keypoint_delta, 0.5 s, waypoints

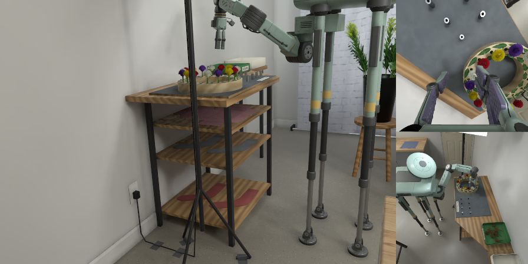R 113 62 1931, -10 99 -2, 26 0 -97, 56. Base. Camera 1130, -2 28 96, 100 6 0

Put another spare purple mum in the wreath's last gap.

R558500537523502507523502507 B500500500
